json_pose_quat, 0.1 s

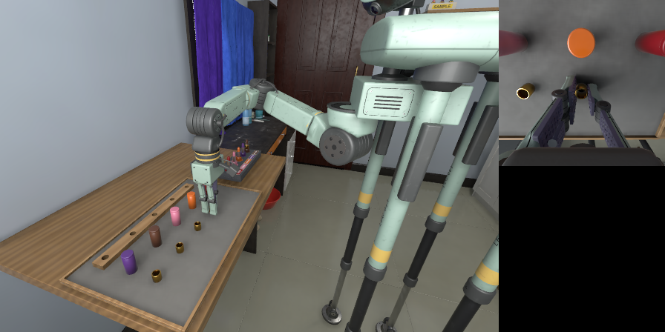R 571 182 27, 0 0 -100, -5 -100 0, 16. Base. Camera 313 681 419, 25 -87 -43, -96 -29 1
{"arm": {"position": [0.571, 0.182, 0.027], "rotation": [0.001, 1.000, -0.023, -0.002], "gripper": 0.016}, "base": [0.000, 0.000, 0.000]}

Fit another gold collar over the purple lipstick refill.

{"arm": {"position": [0.571, 0.182, 0.030], "gripper": 0.010}}
